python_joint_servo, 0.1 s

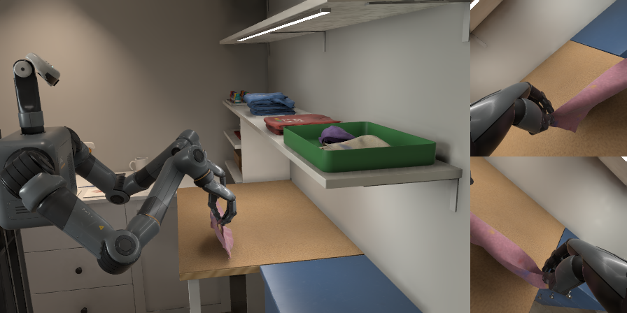R joints 39 21 -36 108 19 -103 53, 577 -54 975, -11 1 -99, 99 -5 -11, 0, tips 17 44 121, 24 57 124, 6 57 124, -13 52 121. L joints 29 27 -16 111 24 -99 29, 592 199 978, -11 1 -99, -99 5 11, 0, tips 18 -47 121, 25 -63 123, 6 -55 126, -13 -56 121. Torso joints 658. Base. Camera 398 -1322 1463, 18 96 -22, 98 -19 -4
right.servo_j([0.685, 0.370, -0.634, 1.882, 0.334, -1.794, 0.929])
right.gripper.move(0.000)
right.move_thumb(0.017, 0.044, 0.121)
right.move_index(0.024, 0.057, 0.124)
right.move_middle(0.006, 0.057, 0.124)
right.move_ring(-0.013, 0.052, 0.121)
left.servo_j([0.498, 0.477, -0.281, 1.941, 0.424, -1.725, 0.500])
left.gripper.move(0.000)
left.move_thumb(0.018, -0.047, 0.121)
left.move_index(0.025, -0.063, 0.123)
left.move_middle(0.006, -0.055, 0.126)
left.move_ring(-0.013, -0.056, 0.121)
torso.move(0.658)
base.move(0.000, 0.000, 0.000)

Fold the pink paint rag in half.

right.servo_j([0.682, 0.356, -0.621, 1.937, 0.355, -1.880, 0.940])
right.move_thumb(0.021, 0.065, 0.111)
right.move_index(0.023, 0.041, 0.117)
right.move_middle(0.006, 0.049, 0.120)
left.servo_j([0.490, 0.481, -0.260, 2.004, 0.451, -1.813, 0.509])
left.move_thumb(0.021, -0.070, 0.109)
left.move_index(0.024, -0.054, 0.120)
left.move_middle(0.006, -0.043, 0.120)
